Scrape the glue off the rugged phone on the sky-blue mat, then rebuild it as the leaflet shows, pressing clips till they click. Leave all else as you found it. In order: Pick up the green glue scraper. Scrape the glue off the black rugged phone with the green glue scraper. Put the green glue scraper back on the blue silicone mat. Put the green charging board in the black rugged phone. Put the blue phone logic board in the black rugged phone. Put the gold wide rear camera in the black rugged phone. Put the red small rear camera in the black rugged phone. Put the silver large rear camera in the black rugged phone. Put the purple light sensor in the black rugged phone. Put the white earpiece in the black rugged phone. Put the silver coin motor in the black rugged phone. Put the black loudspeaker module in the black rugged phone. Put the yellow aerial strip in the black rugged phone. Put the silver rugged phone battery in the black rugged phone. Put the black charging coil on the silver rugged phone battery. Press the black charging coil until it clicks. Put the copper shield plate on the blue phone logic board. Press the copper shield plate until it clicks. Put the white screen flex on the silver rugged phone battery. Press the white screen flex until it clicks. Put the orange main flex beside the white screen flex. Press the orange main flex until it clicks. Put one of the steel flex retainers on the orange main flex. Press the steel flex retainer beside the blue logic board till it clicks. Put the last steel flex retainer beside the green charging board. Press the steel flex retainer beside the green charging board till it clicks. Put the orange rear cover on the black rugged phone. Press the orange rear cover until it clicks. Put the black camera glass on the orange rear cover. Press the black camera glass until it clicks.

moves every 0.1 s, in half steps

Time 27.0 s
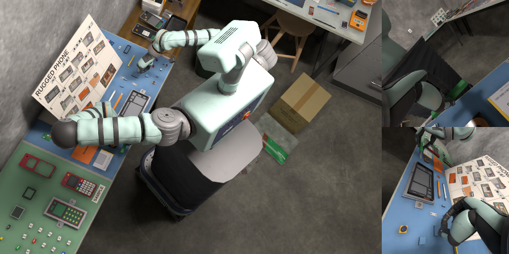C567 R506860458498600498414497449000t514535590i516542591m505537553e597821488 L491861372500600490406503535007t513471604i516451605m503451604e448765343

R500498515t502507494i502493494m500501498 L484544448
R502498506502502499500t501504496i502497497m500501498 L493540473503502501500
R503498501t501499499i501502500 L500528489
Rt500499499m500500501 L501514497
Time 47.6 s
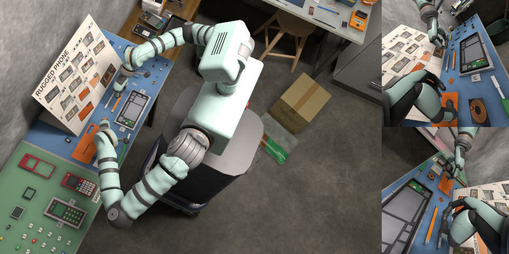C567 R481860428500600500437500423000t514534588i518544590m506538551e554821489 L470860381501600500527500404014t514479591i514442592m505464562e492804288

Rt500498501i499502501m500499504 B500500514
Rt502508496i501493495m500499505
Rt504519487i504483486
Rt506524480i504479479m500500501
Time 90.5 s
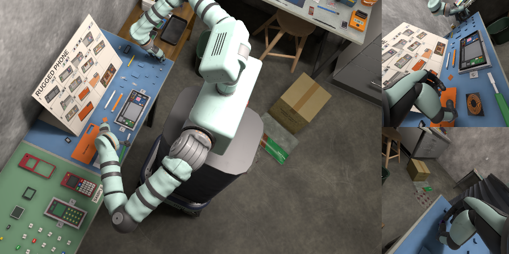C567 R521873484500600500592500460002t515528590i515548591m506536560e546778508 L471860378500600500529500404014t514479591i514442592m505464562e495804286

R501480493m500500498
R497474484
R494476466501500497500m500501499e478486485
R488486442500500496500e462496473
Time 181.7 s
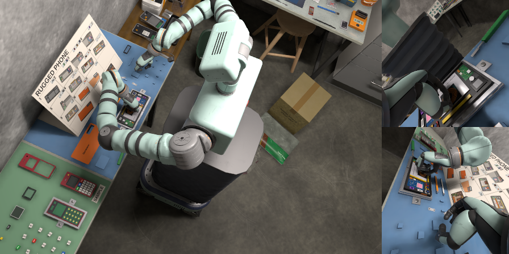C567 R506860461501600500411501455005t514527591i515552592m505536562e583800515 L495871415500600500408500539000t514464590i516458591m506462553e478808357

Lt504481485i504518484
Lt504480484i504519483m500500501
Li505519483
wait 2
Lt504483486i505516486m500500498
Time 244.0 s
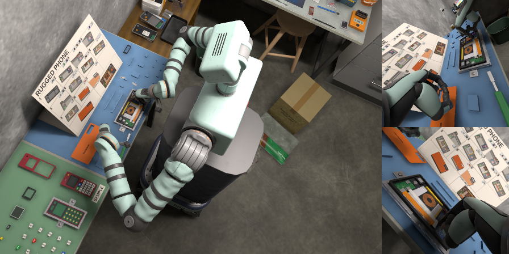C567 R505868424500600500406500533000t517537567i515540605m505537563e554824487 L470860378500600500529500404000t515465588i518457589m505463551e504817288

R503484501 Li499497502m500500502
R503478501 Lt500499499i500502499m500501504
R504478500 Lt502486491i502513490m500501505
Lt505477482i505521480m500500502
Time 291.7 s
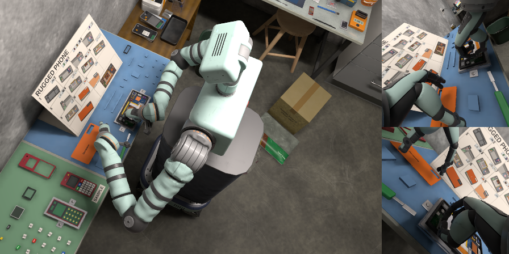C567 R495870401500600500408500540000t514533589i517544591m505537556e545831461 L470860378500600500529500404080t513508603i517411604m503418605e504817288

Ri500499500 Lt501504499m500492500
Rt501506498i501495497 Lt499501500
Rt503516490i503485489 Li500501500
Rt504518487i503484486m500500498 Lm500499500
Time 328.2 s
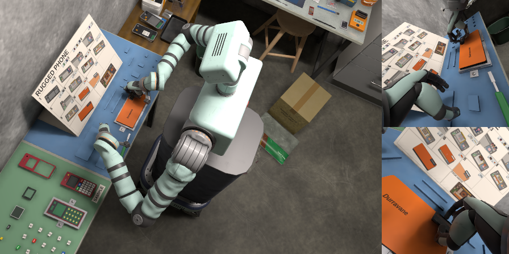C567 R495869432500600493410503543008t515525590i515552591m505537554e556823489 L470860378500600500529500404045t512489604i518432606m504431606e511827293

hold
hold
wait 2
Rt501504499i500497500
R502498504
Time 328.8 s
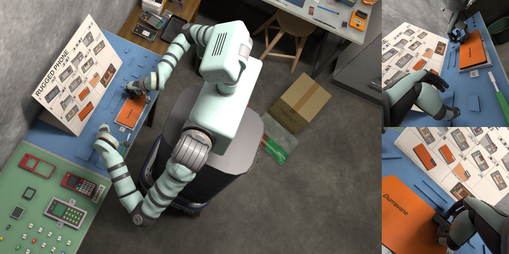C567 R495869432500600493410503543008t515525590i515552591m505537554e556823490 L470860378500600500529500404045t512489604i518432606m504431606e511827293

hold
R503496501
hold
R502498499501500502500
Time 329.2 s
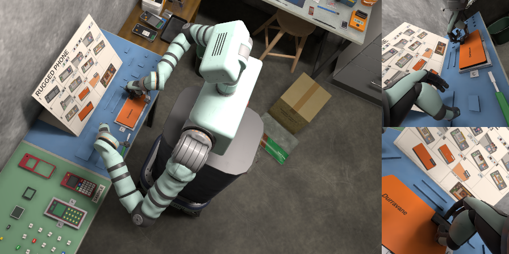C567 R495869433500600493410503543008t515525591i515553592m505537554e556823490 L470860378500600500529500404045t512489604i518432606m504431606e511827293

R502500499502498504500
R502502499502496504500
R502502499
hold
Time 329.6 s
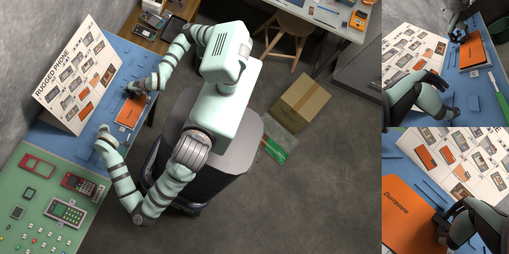C567 R495870432498600494409501542008t515525591i515553592m505537554e556823490 L470860378500600500529500404045t512489604i518432606m504431606e511827293

hold
hold
Rt500501500i500499500
Rt500499500i500501500
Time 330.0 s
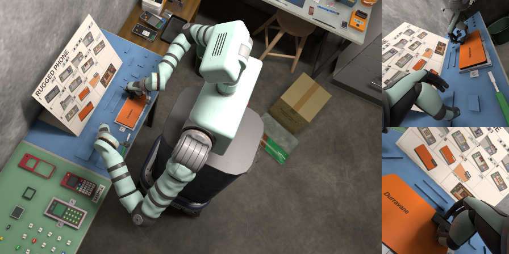C567 R495870432498600494409501542008t515525591i515553592m505537554e556823490 L470860378500600500529500404045t512489604i518432606m504431606e511827293

Rt500498500
Rt500498500i500502500
R503498501t500497500i500504500m500500501
Rt500499500m500499504
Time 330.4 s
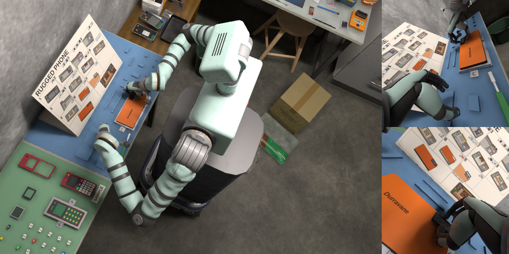C567 R495870432498600494409501542010t515523591i515554592m505537554e556823490 L470860378500600500529500404045t512489604i518432606m504431606e511827293

Ri500502499m500499506
Rm500500505
Rt499500500m500500504
hold
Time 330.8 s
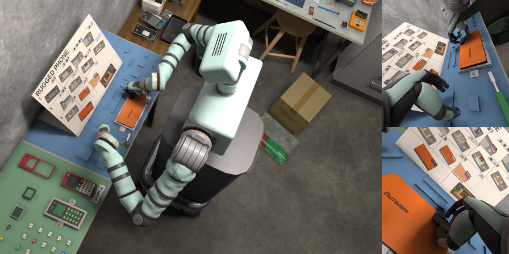C567 R495870432498600494409501542012t515522591i515557591m505536560e556823490 L470860378500600500529500404045t512489604i518432606m504431606e511827293

R500492500m500500502
R500490500501500502500
R503488501503498501500
R503490501506498498500
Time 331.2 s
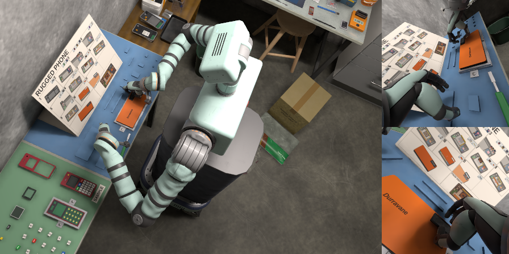C567 R495869432498600495409500541012t514522591i515557591m505536562e556823490 L470860378500600500529500404045t512489604i518432606m504431606e511827293

R500492500507498497500
R500496500510496498500
hold
hold
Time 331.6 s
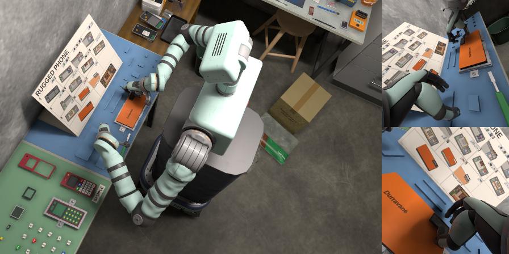C567 R495868433500600500408499539012t514522591i515557591m505536562e554823489 L470860378500600500529500404045t512489604i518432606m504431606e511827293

hold
Rt500505500i500495500
hold
Ri500495500
Rt501502500i501495500
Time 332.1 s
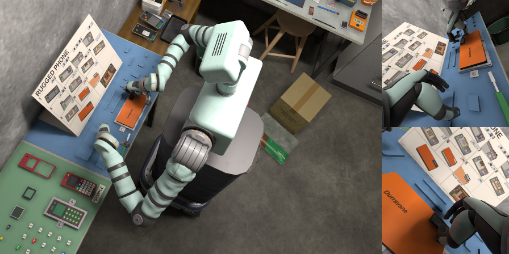C567 R495868433500600500408499539006t514526591i515553592m505536562e554823489 L470860378500600500529500404045t512489604i518432606m504431606e511827293

Ri501495500
Rt500501500i500495500
Rt500502500i500495500
Rt500503500i501495500
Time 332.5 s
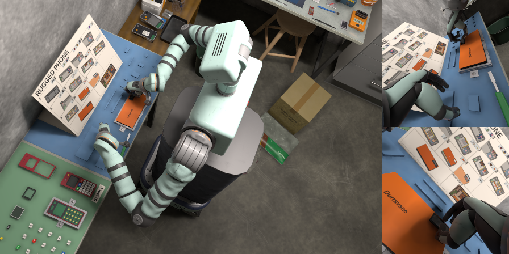C567 R495868433500600500408499539001t515528591i515547592m505536562e554823489 L470860378500600500529500404045t512489604i518432606m504431606e511827293

Rt500504500i501495500
Rt500504500
Rt500504500
R503500501t500504500
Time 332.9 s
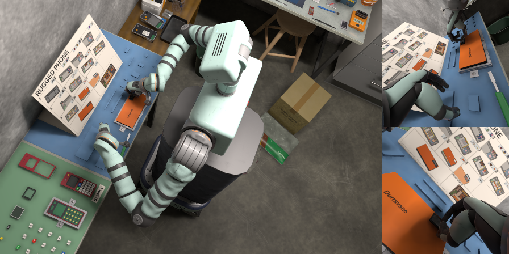C567 R495868433500600500408499539000t515532591i516543592m505536562e554823489 L470860378500600500529500404045t512489604i518432606m504431606e511827293

R503502501t500505499
R502502499t500502498i500497498m500500499
R502504499t500502498m500500497
R502506499
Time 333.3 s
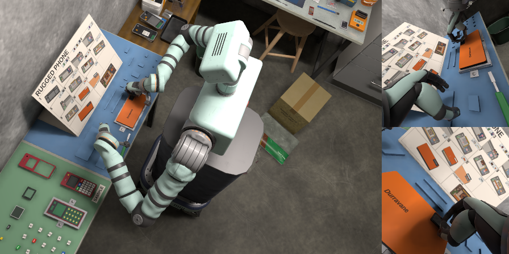C567 R495870433500600500408500539000t514533591i516542592m505536561e555823488 L470860378500600500529500404045t512489604i518432606m504431606e511827293

R503508501m500500497
R504512500t501502499
R504516500t502513493i502489493
R504520500t504522484i505481484m500500498e496498500
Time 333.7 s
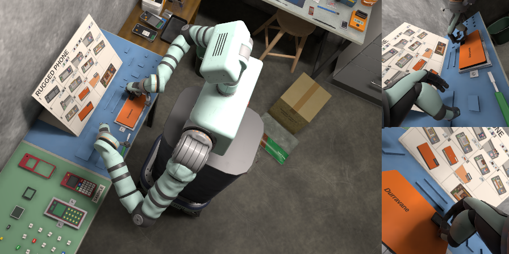C567 R495870433499600500408499539000t514534589i516542590m505537558e555823488 L470860378500600500529500404045t512489604i518432606m504431606e511827293

R504522500t506526478i506477477m500500497e496498500
R504520498t506526479i506477478e501504497
R504514498m500500497
R504506498
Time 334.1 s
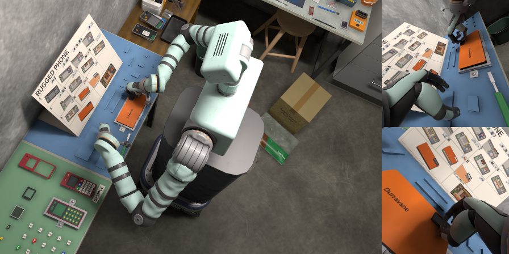C567 R495871433498600500408498539000t514534589i516542590m505537556e554823489 L470860378500600500529500404045t512489604i518432606m504431606e511827293

R504498498m500501498
R504488498
R504484498t506525478m500501499
Rt504520484i504481483
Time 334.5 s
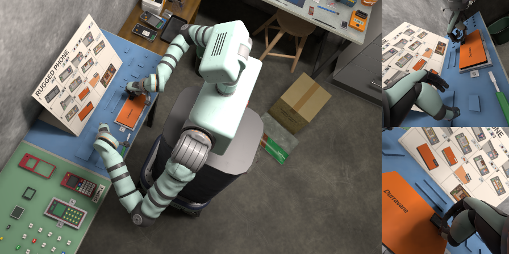C567 R495869433499600500408499539000t514535590i516542591m505538553e554823489 L470860378500600500529500404045t512489604i518432606m504431606e511827293

Rt504518487i504483486m500500501
Rt504519486
Ri504483485
Rt504519485
Rm500500499
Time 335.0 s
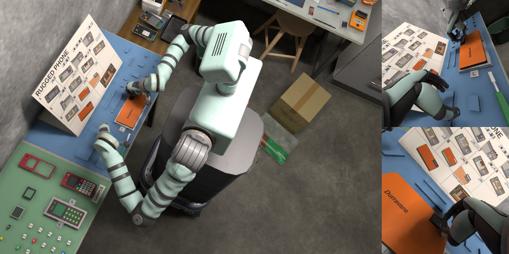C567 R495869432500600500408500539000t514535590i516542591m505538554e554823489 L470860378500600500529500404045t512489604i518432606m504431606e511827293

Rt503516487i504485487m500500498
Rt503513490i504488490
Rt502510492i503491492m500500498
Rt501507494i502494494m500501498
R503494501t501504496i502497497m500500499 L503496501t500504500i500496499m500496499
R503488501t500492503i500509504m500499502 L503490501t500508500i500493499m500493499
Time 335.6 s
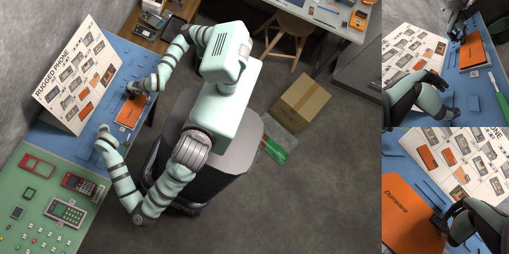C567 R495868433500600500408500539000t514534589i518542590m506538551e554823489 L470860378500600500529500404049t512491604i518430605m504429605e511827293

R504476505500496500500t498476508i497528509m500499506 L501482497i500493500
R510460518500486500500t497467508i495536508m500499510e499470533 L502470490
R518450536500474500500t499475504e509444561 L503460481
R527440558500458500500t500486500i498512499m500500505 L503458472
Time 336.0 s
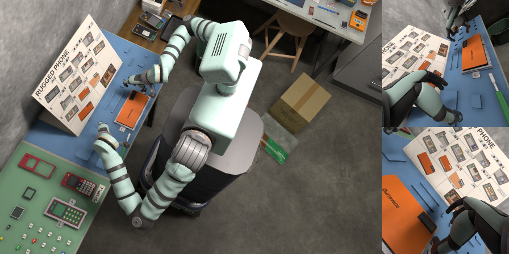C567 R498859438499600500403499525041t512504598i514577599m506536561e555817496 L470853375500600501529500404060t512497604i518424606m504425605e510824291

R538440577499444498500i499502499 L505464472498500501500
R543448588499434498500t500499500m500500501 L505474481
R543460590500432500500 L502484490
R538474584500436500500i500499500 L501492497
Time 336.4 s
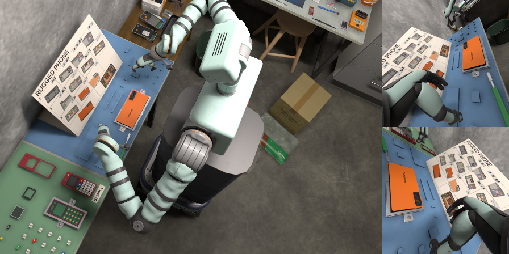C567 R507850456500600501403500477043t513501597i513577598m506536562e573792517 L470849371500600500529500404060t512497604i518424606m504425605e510821287

R530486570500448500500t500501500
R521494550498464501500i500499500
R512496528498480501500
R505496511500492500500t500501500i500499500
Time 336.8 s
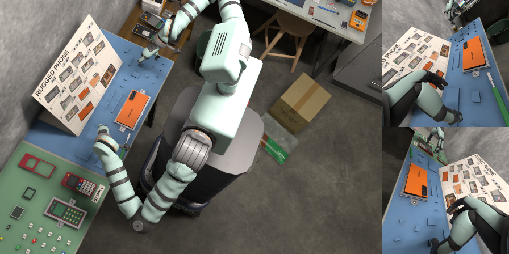C567 R511849466499600500411499455042t513502597i513577598m506536562e583777521 L470849371500600500529500404060t512497604i518424606m504425605e510821287

hold
hold
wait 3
R503498497
hold
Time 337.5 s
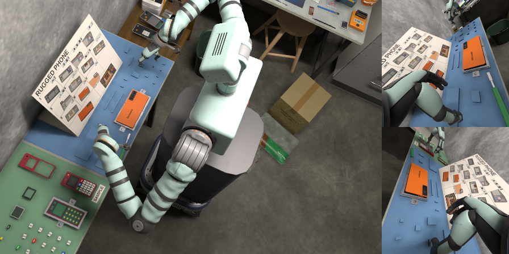C567 R511849466499600500411499455041t513503597i513576598m506536562e583777521 L470849371500600500529500404060t512497604i518424606m504425605e510821287

R502498499
hold
hold
hold
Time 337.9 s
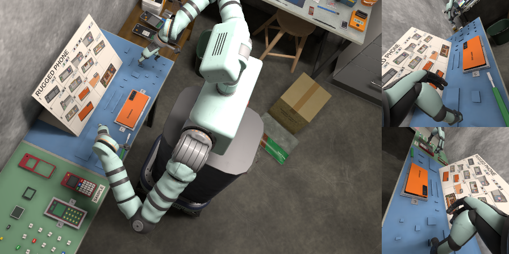C567 R511849466499600500411499455041t513503597i513576598m506536562e583777521 L470849371500600500529500404060t512497604i518424606m504425605e510821287

hold
hold
hold
hold
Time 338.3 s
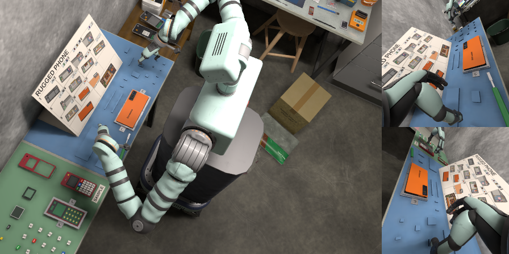C567 R511849466499600500411499455041t513503597i513576598m506536562e583777521 L470849371500600500529500404060t512497604i518424606m504425605e510821287

done
